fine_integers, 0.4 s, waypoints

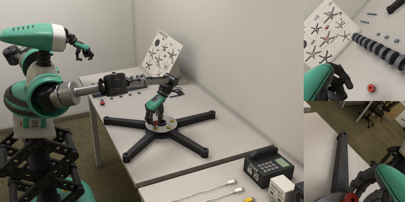R 542 -261 79, -1 -1 -100, -98 -21 1, 21, tips 15 28 124, 24 63 125, 6 64 125, -10 43 56, -22 42 51. L 355 463 182, 1 1 -100, -97 26 -1, 21, tips 17 -22 107, 17 -72 108, 7 -44 75, -9 -40 66, -22 -39 60. Base. Camera 17 -1617 954, 31 83 -46, 93 -37 -3
54176,-26074,7861,24324,-19652,-15,2069,1538,2783,12411,2393,6322,12478,604,6382,12502,-1015,4261,5581,-2189,4171,5078,35547,46256,18234,-19052,24764,-32,2099,1698,-2180,10678,1693,-7155,10789,655,-4402,7477,-949,-4029,6567,-2161,-3908,5980,0,0,0

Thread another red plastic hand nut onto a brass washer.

54196,-26073,8626,24324,-19646,-39,587,1755,4869,11732,2220,5310,12142,571,5419,12149,-1062,4213,5632,-2119,4090,5140,35613,46214,18226,-19054,24769,-18,2100,1645,-2239,10725,1668,-7100,10771,602,-4365,7450,-951,-3960,6535,-2133,-3920,5920,-15,-3,2
